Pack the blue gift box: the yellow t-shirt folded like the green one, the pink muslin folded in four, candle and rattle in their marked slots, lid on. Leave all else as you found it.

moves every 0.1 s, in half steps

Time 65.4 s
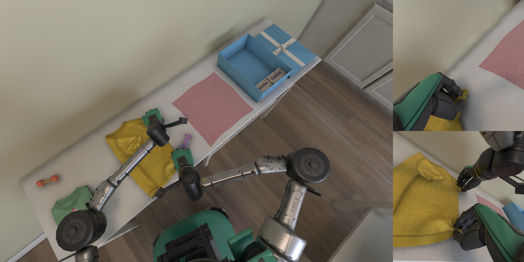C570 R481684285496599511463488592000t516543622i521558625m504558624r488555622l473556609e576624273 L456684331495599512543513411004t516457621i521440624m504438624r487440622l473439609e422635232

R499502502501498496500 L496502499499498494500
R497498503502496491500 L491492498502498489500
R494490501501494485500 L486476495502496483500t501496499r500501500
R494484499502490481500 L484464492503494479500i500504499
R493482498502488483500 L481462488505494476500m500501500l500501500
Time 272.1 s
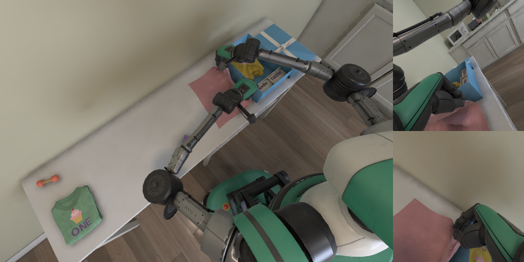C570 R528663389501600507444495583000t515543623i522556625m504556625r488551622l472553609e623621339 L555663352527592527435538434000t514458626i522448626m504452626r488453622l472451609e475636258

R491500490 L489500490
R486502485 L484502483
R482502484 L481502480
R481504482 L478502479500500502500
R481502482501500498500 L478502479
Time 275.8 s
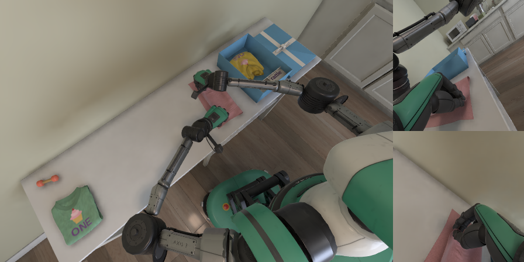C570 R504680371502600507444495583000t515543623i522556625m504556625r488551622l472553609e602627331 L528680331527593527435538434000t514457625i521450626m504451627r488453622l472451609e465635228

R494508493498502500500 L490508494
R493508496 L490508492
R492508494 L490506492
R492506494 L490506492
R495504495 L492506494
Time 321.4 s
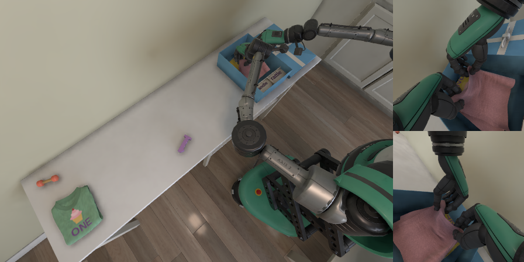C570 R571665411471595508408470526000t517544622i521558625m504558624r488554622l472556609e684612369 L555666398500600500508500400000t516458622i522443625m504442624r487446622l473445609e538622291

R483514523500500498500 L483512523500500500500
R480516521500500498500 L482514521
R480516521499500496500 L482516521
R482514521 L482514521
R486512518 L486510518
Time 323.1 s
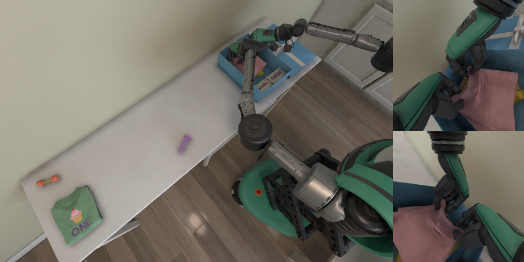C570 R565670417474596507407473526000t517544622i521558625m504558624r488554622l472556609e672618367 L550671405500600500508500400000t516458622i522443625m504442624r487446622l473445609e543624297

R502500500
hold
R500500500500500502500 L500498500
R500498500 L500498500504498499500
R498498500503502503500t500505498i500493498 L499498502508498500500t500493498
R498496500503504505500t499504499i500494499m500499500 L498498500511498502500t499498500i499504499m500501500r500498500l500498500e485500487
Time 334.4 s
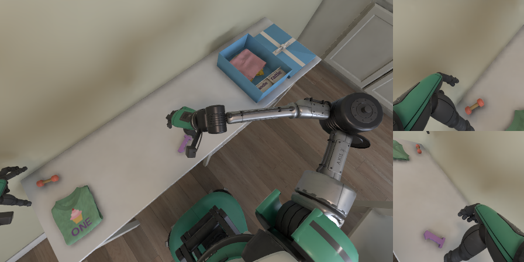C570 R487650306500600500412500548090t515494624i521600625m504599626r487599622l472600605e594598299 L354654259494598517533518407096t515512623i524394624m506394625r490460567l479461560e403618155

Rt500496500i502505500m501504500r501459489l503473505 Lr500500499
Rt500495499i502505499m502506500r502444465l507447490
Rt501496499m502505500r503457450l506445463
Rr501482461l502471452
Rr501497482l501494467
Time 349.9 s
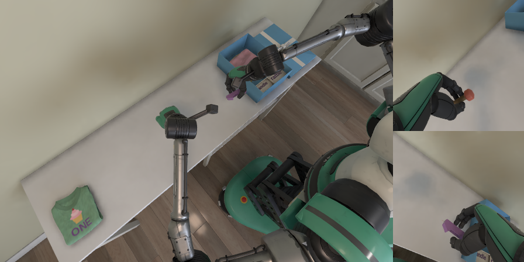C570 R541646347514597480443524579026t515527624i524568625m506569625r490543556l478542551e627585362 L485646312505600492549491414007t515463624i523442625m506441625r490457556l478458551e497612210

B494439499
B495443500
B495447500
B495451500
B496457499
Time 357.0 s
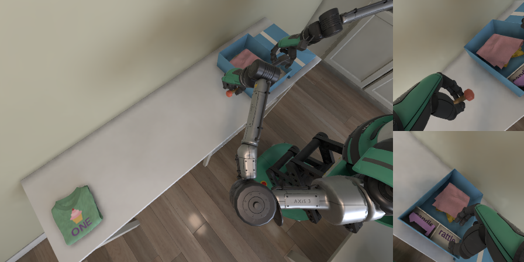C570 R592651386514598484434521572044t515518624i524576625m506576625r490540566l478539559e685589394 L539647349507599489552487416007t515463624i523442625m506441625r490457556l478458551e532613251

R538494557505502503500 L560500537496496499500
R538494557503502503500 L560500537496496499500
R538492555503502503500 L561500539495496497500e504494561
R538492555505500503500e549508498 L559500539497496497500
R538492555505500503500e547506497 L559500539497496497500
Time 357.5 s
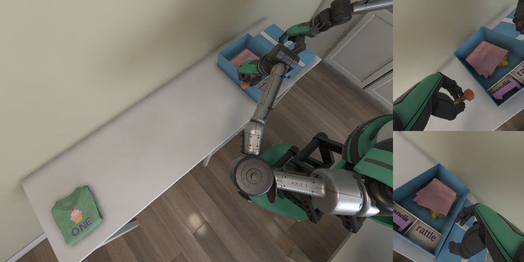C570 R601650400511599487434517573044t515518624i524576625m506576625r490540566l478539559e698592395 L554647358510599486555483418007t515463624i523442625m506441625r490457556l478458551e533612267

R538490557505502503500e544506495 L558500537497496497500
R538492555503502503500e542506494 L560500537495496497500
R538498557505502503500 L558502537496496499500
R536502557505502505500 L557506538498496499500
R537508559505502505500 L554510536497496497500
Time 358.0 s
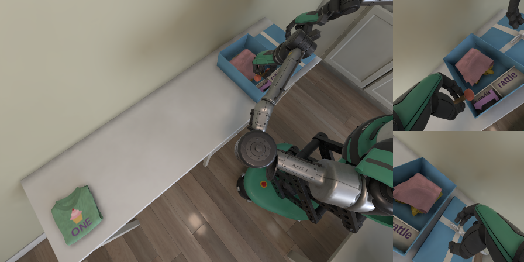C570 R610648415508599491434512574044t515518624i524576625m506576625r490540566l478539559e708594393 L568647368512598483557479421007t515463624i523442625m506441625r490457556l478458551e538612282

R536512557505502505500 L556514536497496497500
R536514557505502503500 L556514536497496497500
R537514559505502503500 L556514536497496497500
R535512559505502505500 L554514534495496497500
R535514559505502505500 L554516534495496497500e534498547
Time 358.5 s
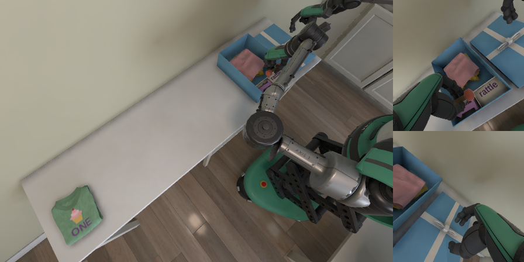C570 R619652430504600495435506576044t515518624i524576625m506576625r490540566l478539559e716599392 L582651377516597480559475424007t515463624i523442625m506441625r490457556l478458551e546613296

R536514557505502505500 L554516536497496497500
R536514557507502504500e521506493 L554514536497496497500
R531512550 L549512531
R522508540505502503500 L539510524498498499500
R514504523 L522506513
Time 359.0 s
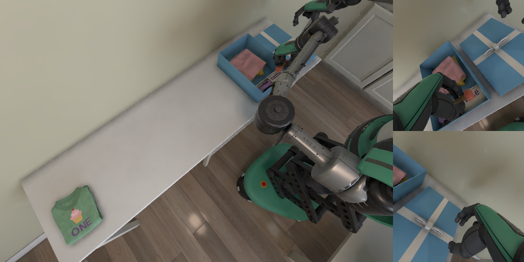C570 R626655443501600499436501577044t515518624i524576625m506576625r490540566l478539559e720601390 L594655385518596477561471426007t515463624i523442625m506441625r490457556l478458551e555613307

L509502504
hold
R500498500
hold
R500500500
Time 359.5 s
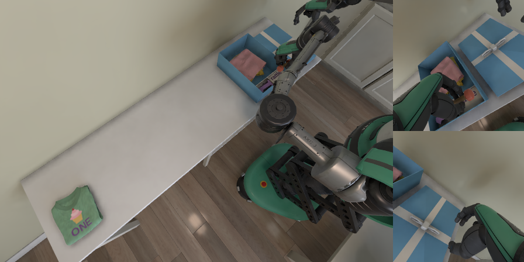C570 R627655445500600500436500577044t515518624i524576625m506576625r490540566l478539559e720601390 L596655386518596477561471426007t515463624i523442625m506441625r490457556l478458551e556613307

hold
hold
R500498498
R497498497
hold
hold
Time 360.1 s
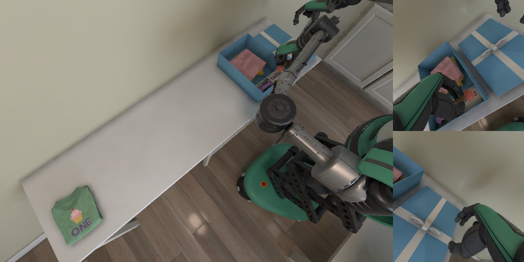C570 R627655444500600500436500577044t515518624i524576625m506576625r490540566l478539559e720601390 L596655386518596477561471426007t515463624i523442625m506441625r490457556l478458551e556613307

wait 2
L500502500
L500508502500498500500
L499512502
L500512502500498498500
L500512500
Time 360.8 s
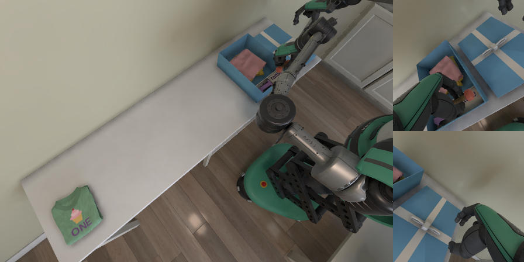C570 R627655444500600500436500577044t515518624i524576625m506576625r490540566l478539559e720601390 L596657386519595477562470427007t515463624i523442625m506441625r490457556l478458551e556614308

L500512500
L500510500
L500510500498498500500
L500512500
L500512500
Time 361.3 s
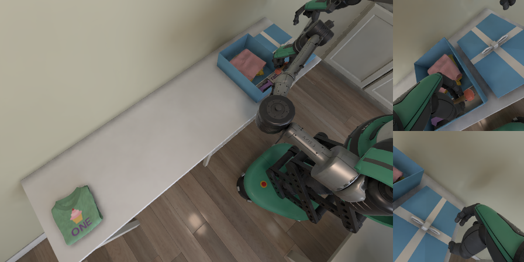C570 R627655444500600500436500577044t515518624i524576625m506576625r490540566l478539559e720601390 L596661386520595477562470428007t515463624i523442625m506441625r490457556l478458551e556616308

L500512502500498498500
L498512500
L498512500
L500512500
L500510500
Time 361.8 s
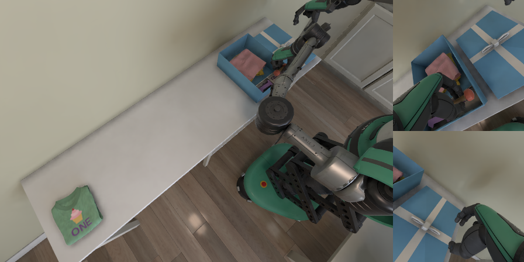C570 R627655444500600500436500577044t515518624i524576625m506576625r490540566l478539559e720601390 L595664387521595477563469429007t515463624i523442625m506441625r490457556l478458551e557618308

L500510500
L500510500
L500512500
L500512500
L500510498
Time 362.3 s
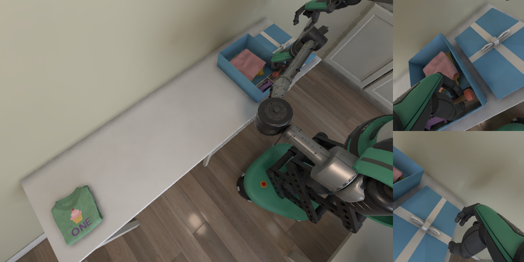C570 R627655444500600500436500577044t515518624i524576625m506576625r490540566l478539559e720601390 L595667387521595477563469429007t515463624i523442625m506441625r490457556l478458551e557619308

L501506498
hold
L500500500
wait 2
L500498500t501494498i500504499m500502499
Lt500498500i500501500m500501500
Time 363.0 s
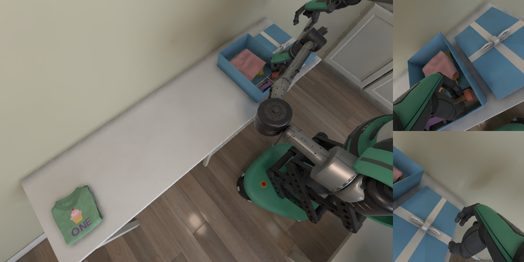C570 R627655444500600500436500577044t515518624i524576625m506576625r490540566l478539559e720601390 L595667387521595477563469429007t515463624i524442625m506440625r490457556l478458551e557620307

Lt500501500i500499500m500499500
L500498500t500501500i500499500m500499500
Lt500502500i500498500m500498500
Lt500502500i500497500m500497500
Lt500504500i500496500m500496500
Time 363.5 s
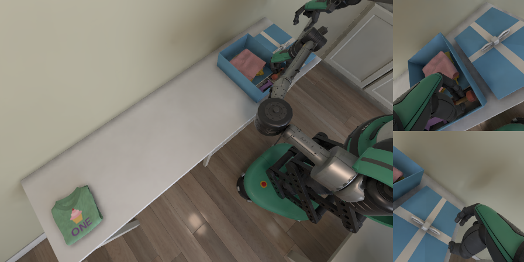C570 R627655444500600500436500577044t515518624i524576625m506576625r490540566l478539559e720601390 L595667387521595477563469429013t515466624i523439625m506437625r490457556l478458551e557620307

Lm500498500r500501502l500501501
Lt500503500i500498500r500502504l500502504
Lt500503500r500501503l501503504
Li500499500m500499500r500501506l501501505
hold
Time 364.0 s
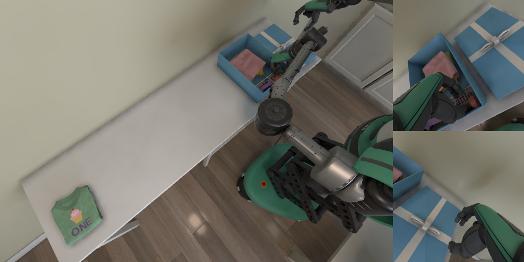C570 R627655444500600500436500577044t515518624i524576625m506576625r490540566l478539559e720601390 L595667387521595477563469429020t515471624i524436625m506435625r490459562l479461556e557619307

L500490500l500500502
L498476500r500500502l500500502e499482502
L498456500t500501500i500499500r500500502
L498440500l500500502
R497500497 L488440493502504501500i500499500m500499500r500501501
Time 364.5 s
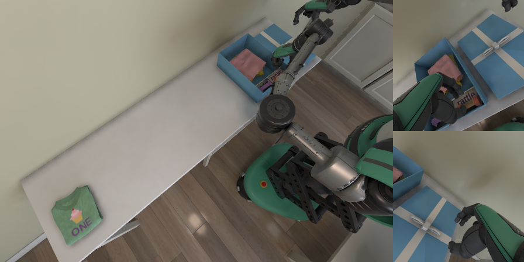C570 R627655444500600500436500577044t515518624i524576625m506576625r490540566l478539559e720601390 L595658387521595477563469428022t515472624i524435625m506435625r490459565l478461559e556615308

R492504494 L470456478505512505500l501500501
R487508489 L454472464510518506500t500501500i500499500m500499500r500500501
R483508488 L446480457512522505500m500499500
R482508486 L446482456512522505500t500502500i500498500m500498500
R482508486 L446484456512522507500m500499500e452494429
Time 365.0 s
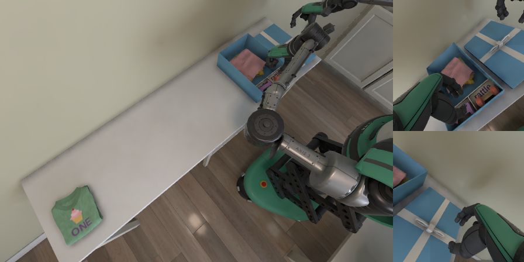C570 R623657442500600500437500577044t515518624i524576625m506576625r490540566l478539559e718601391 L583651378512598483551479417025t514473624i524433625m506433625r490460566l479461560e546614296

R485508487500498500500 L445484454512522507500t500502500m500499500
R483508488 L445484454512522507500i500499500m500499500
R483510488 L445486454510522506500t501502500i500499500m500498500
R483510488 L446484456510524506500i500499500
R485510487 L444486456512524505500
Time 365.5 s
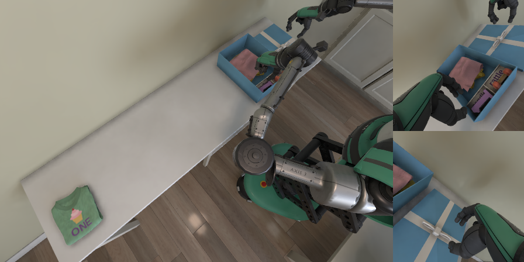C570 R619660439500600499436501577044t515518624i524576625m506576625r490540566l478539559e716601392 L569648367504600491534490407029t515476624i524431626m506431625r490460566l479461560e536614277

R487512489 L446494456514522505500
R487514491 L446502456513522503500
R487516491 L448508457513524503500
R487518491 L447510459513524501500e494502407
R488518493 L449512459515524501500
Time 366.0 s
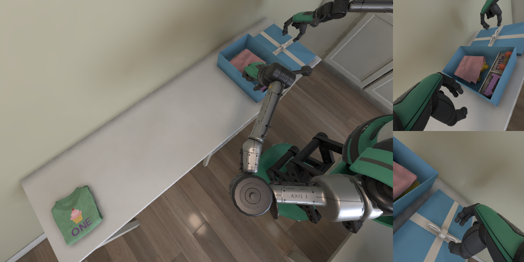C570 R616664436500600499436501577044t515518624i524576625m506576625r490540566l478539559e713602393 L556649356501600502515502401030t515476624i524431626m506431625r490460566l479461560e532616254

R488518493i500499500m500499500 L446510457515524501500
R488516493 L448512457515524501500
R487518491 L446512457515522501500
R487518491e490496502 L446512457515522503500
R490520492t500503500i500499500m500499500 L447514459513524503500
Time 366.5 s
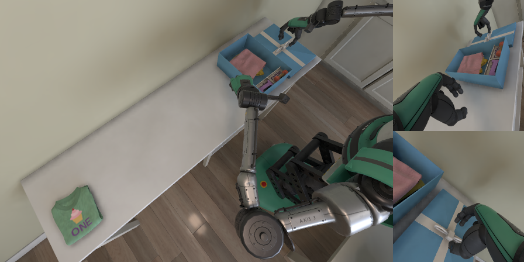C570 R613669434500600499436501577043t515518624i524575625m506575625r490540566l478539559e710603394 L543652346501599515494515401030t515476624i524431626m506431625r490460566l479461560e535616233

R493520496502498500500t500507499i500497500m500497499r500500498l501500498 L447520459513526501500
R497522497t500502500i500499500m500499500r500499500l501500500 L447528461512526497500
R498524499t500498500 L447534461512524497500
R500524498t500497501r500500501l500500501 L449536461512524497500
R500524498 L449536461512526497500
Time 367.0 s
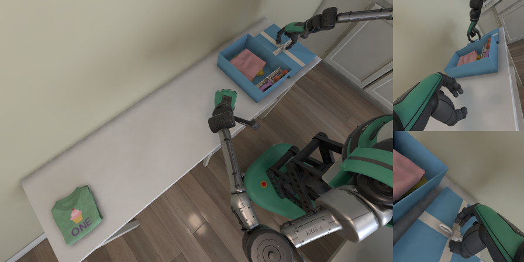C570 R612674434500600500435500576040t515519624i524574625m506574625r490540566l479539559e708604395 L530659337507597525474526407030t515476624i524431626m506431625r490460566l479461560e539616224

R500520498 L455532466512524497500
R498516500 L465524476508518498500
R500510500 L478514485504510499500
hold
hold
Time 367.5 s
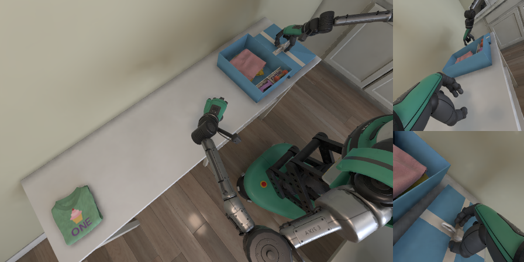C570 R612677434500600500435500576040t515519625i524574625m506574625r490540566l479539559e708605395 L524664332512595528464531412030t515476624i524431626m506431625r490460566l479461560e539617223

L502500500
hold
hold
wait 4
R503500505t500501499
R508500508500500502500
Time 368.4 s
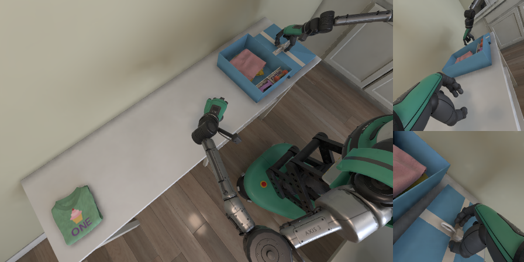C570 R612677434500600500435500576040t515520624i524574625m506574625r490540566l479539559e708605395 L524664332512595528464531412030t515476624i524431626m506431625r490460566l479461560e539617223

R511500510t500501500i500499500m500499500
R510500508
R507498504
hold
hold
Rt500503500i500498500m500498500
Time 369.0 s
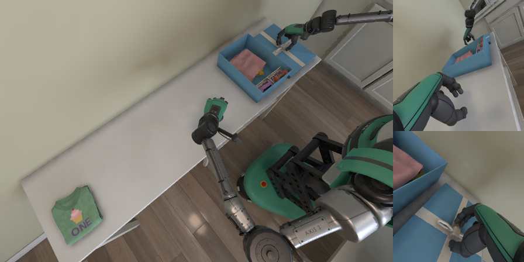C570 R614677435499600500435499576038t515520625i524573625m506573625r490540566l479539559e710606395 L524664332512595528464531412030t515476624i524431626m506431625r490460566l479461560e539617223

R500500500t500504499i500499500m500499500
Rt500508499i500497500m500497500r500500497l500500498
Rt500501500i500501500m501500500r500501500l500499500
Rt500503500i500498500m500498500r500500499l500500499
Rt500499500r500500501l500500501
Rt500501500i500499500m500499500
Rt500505499i500498500m500497499r500500499l501500499
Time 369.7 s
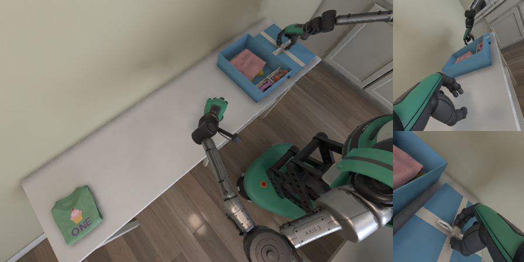C570 R614677435499600500435499576028t515527624i524570625m506569625r490540565l479539559e709606395 L524664332512595528464531412030t515476624i524431626m506431625r490460566l479461560e539617223

Rt500499500i500501500m500500501r500500501l501500500
Rt500503500i500498500m500498500r500500499
Rt500506499i500496499m500497499r500500497l500500498
Rm500496499r500500497l501500497
Rt500496501i500500501m500501501r500500502l500500501
Rt500494501r500500502l500500502
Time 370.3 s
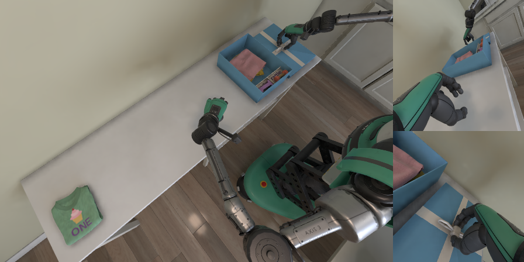C570 R614677435499600500435499576023t515530624i524567625m506567625r490540563l479539557e709606395 L524664332512595528464531412030t515476624i524431626m506431625r490460566l479461560e539617223

Rt500493501i500501501r500500502
R498500499t500498500r500500501l500500501
Rt500503499i500497499m500498499
Rt501511498i499494498m500495498r500500499l500500499
Rt500501500i500498500m500499500r500500501l500500501
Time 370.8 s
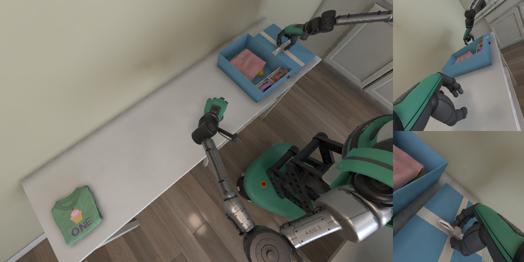C570 R613678435500600500435499576023t515528624i523566625m506566625r490540566l479539559e709606395 L524664332512595528464531412030t515476624i524431626m506431625r490460566l479461560e539617223

Rt500507498i500496499m500497499r500500499l500500499
Rt501514496i499492498m499493498r500500497l501501498
Rt501519494i499490497m499491496
Rr500500497l501501497
Rt502519494i499489497m500491497r500500497
Rl500500498
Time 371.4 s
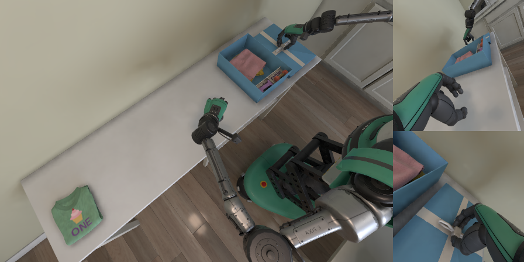C570 R613678435499600500435499576019t515530623i524564625m506564624r490540562l479540556e709606395 L524664332512595528464531412030t515476624i524431626m506431625r490460566l479461560e539617223

Rr500500497l500500498
hold
Rt502520494r500501497l500501498
hold
Rt502521493i498490497m500490496l500501498
Rr499501499
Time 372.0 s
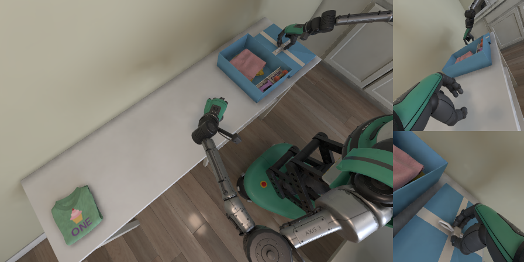C570 R613678435499600500435499576019t515530624i524563625m507564625r490541557l478541552e709606395 L524664332512595528464531412030t515476624i524431626m506431625r490460566l479461560e539617223

hold
hold
R500496500r500501499
R500494500
R498488500
R500484498
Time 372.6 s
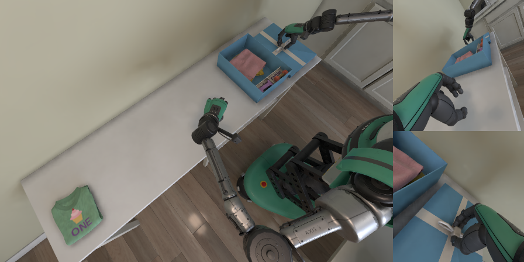C570 R613676435500600500435500576019t515530624i524564625m507564625r490542556l478541551e709605395 L524664332512595528464531412030t515476624i524431626m506431625r490460566l479461560e539617223

R500480498
R500476500
R500474500
R500474500
R500476500
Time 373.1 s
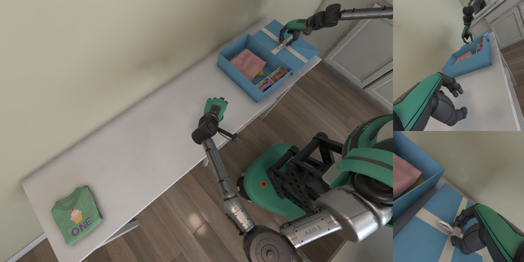C570 R613671435499600500435499576019t515530624i524564625m507564625r490542556l478541551e710604394 L524664332512595528464531412030t515476624i524431626m506431625r490460566l479461560e539617223

R500480500e501486498
R502488500e498492500
Re500494500 Le500498500
hold
R498494500 L499494502502500501500
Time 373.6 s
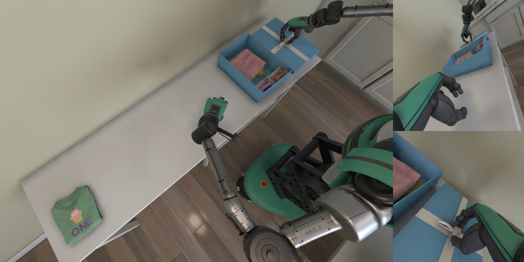C570 R613669436499600500435499576019t515530624i524564625m507564625r490542556l478541551e711602394 L524663332512595528464531412030t515476624i524431626m506431625r490460566l479461560e539617223

hold
Rt503521493r500501500
L500498498
R500492500
R500480500
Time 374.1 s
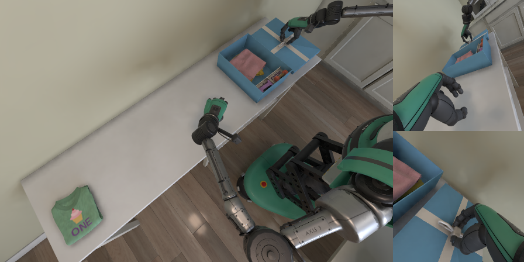C570 R613668435500600500435500576019t515530624i524564625m507564625r490543556l478541551e710602394 L524664332511595529464531412030t515476624i524431626m506431625r490460566l479461560e539617223

R500466500500502500500
R500454498
R500448498
R500446498
R492450494
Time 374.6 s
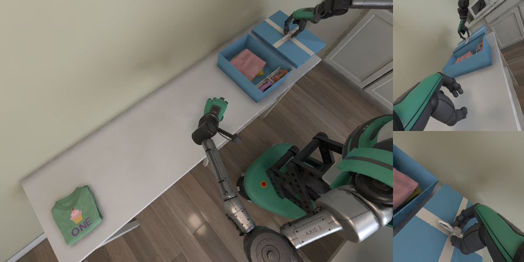C570 R613657435500600500436499577019t516530624i524564625m507564625r490543556l478541551e711600393 L524664332511595529464531412030t515476624i524431626m506431625r490460566l479461560e539617223

R482454486
R472460478
R469464475500502500500e476480504
R466472471e474478502
R461484468
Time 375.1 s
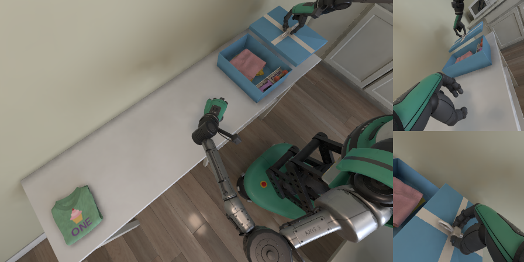C570 R606649429500600500437500577019t516530624i524564625m507564625r490543556l478541551e707596394 L524664332511595529464531412030t515476624i524431626m506431625r490460566l479461560e539617223

R459490467
R459498465
R459498465
R459498465
R459498467e463488501
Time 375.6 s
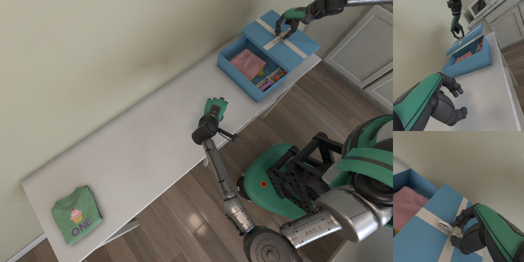C570 R596648421500600500437500577019t516530624i524564625m507564625r490543556l478541551e698594395 L524664332511595529464531412030t515476624i524431626m506431625r490460566l479461560e539617223

R459498467e459486500
R459496467
R461498466500502500500
R459496467
R459498465
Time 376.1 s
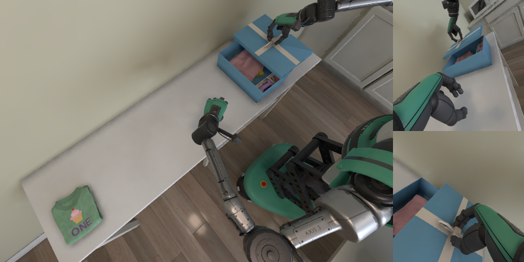C570 R585648412500600500437500578019t516530624i524564625m507564625r490543556l478541551e688592395 L524664332511595529464531412030t515476624i524431626m506431625r490460566l479461560e539617223

R459496465
R459496467
R461498466e457492492
R461502466e461492491
R461508468e456496490
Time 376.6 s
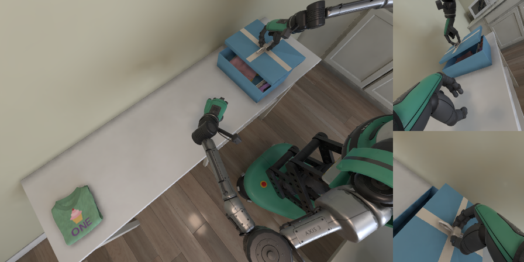C570 R575648404500600500437500578019t516530624i524564625m507564625r490543556l478541551e677590393 L524664332511595529464531412030t515476624i524431626m506431625r490460566l479461560e539617223

R464518470
R469518475500502502500
R476518479
R485508487
hold
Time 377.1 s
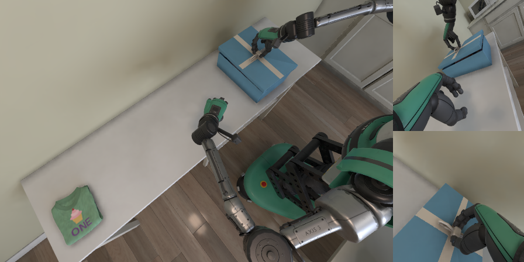C570 R569652399499600501438499578019t516530624i524564625m507564625r490543556l478541551e669592391 L524664332511595529464531412030t515476624i524431626m506431625r490460566l479461560e539617223

hold
hold
hold
R502502500500498500500t504521493i498488496m499491497
R500504500
R500506500500496500500
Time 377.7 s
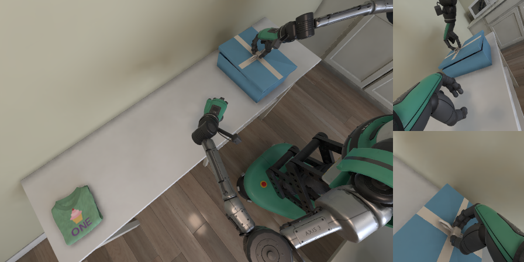C570 R569653399499600500437499578019t517530624i523564625m507564625r490543556l478541551e669592392 L524664332511595529464531412030t515476624i524431626m506431625r490460566l479461560e539617223

R500504500
hold
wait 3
Rt501521492
hold
hold
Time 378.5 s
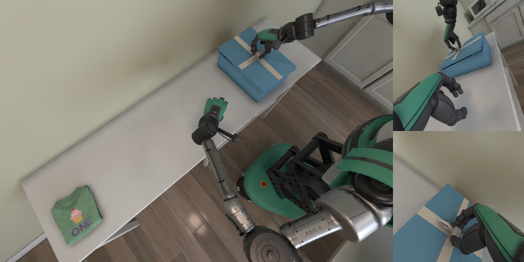C570 R569653399499600500436499577019t516530624i523564625m506564625r490543556l478541551e670593392 L524664332511595529464531412030t515476624i524431626m506431625r490460566l479461560e539617223

hold
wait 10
R502498500500498500500
hold
R500498500500498500500
R500498500500498500500
